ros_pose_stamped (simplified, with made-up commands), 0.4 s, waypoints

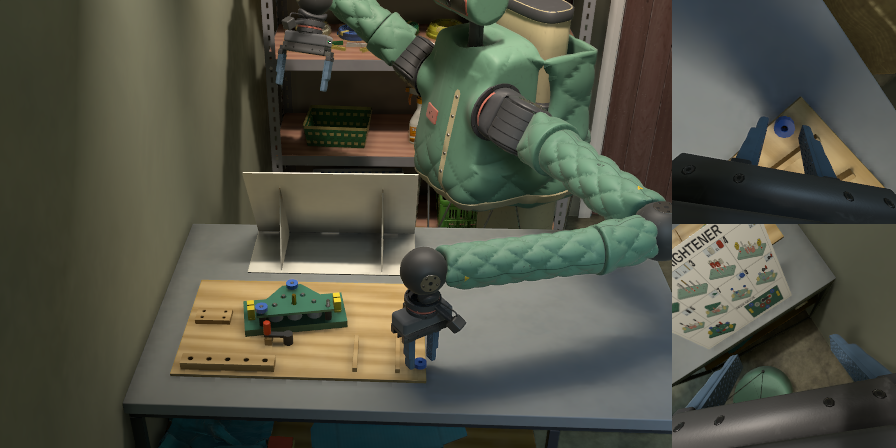R 549 -21 329, 33 27 -90, 64 -77 0, 110. L 631 698 32, 0 0 -100, 100 6 0, 39. Base. Camera 1323 1781 1140, -36 -77 -53, -90 44 -2
right_pose: {position: {x: 0.5494, y: -0.0210, z: 0.3291}, orientation: {x: -0.916, y: -0.333, z: -0.209, w: 0.074}}
right_gripper: {position: 0.1100}
left_pose: {position: {x: 0.6309, y: 0.6976, z: 0.0315}, orientation: {x: -0.686, y: -0.728, z: 0.002, w: 0.001}}
left_gripper: {position: 0.0392}
base: {forward: 0.0000, left: 0.0000, turn_left: 0.000}

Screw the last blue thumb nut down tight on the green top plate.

right_pose: {position: {x: 0.5492, y: -0.0209, z: 0.3291}, orientation: {x: -0.917, y: -0.332, z: -0.208, w: 0.078}}
left_pose: {position: {x: 0.6313, y: 0.6978, z: 0.0248}, orientation: {x: -0.686, y: -0.728, z: 0.001, w: 0.000}}
base: {forward: 0.0002, left: -0.0001, turn_left: 0.000}
